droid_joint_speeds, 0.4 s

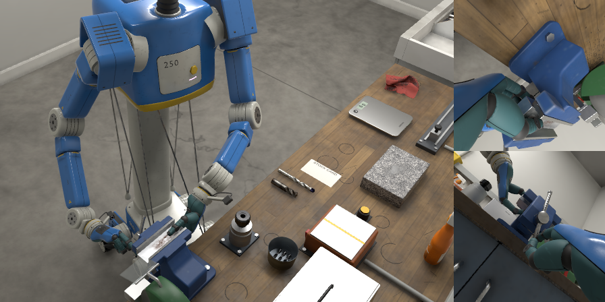R joints -24 22 3 80 -16 45 39, 418 -364 822, 82 23 -53, 53 7 85, 0, tips 33 78 95, 19 115 119, 5 40 64. L joints 31 -1 -46 76 54 -41 145, 515 -280 978, 23 -96 16, -1 16 99, 14, tips 17 -33 124, 24 -62 125, 5 -62 125. Torso joints 728. Base. Camera 1278 -727 2127, -57 47 -68, 58 81 7

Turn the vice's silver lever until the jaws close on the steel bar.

[-0.07, 0.15, 0.13, 0.01, 0.01, 0.09, 0.18, 1.00, 0.000, 0.000, 0.000, 0.003, -0.013, 0.001, 0.000, 0.000, 0.000, 0.00, -0.01, -0.01, 0.00, -0.03, 0.00, 0.02, 0.72, -0.005, 0.077, 0.023, 0.008, -0.065, 0.020, 0.000, -0.034, 0.006, -0.001, 0.000, 0.001, 0.001]
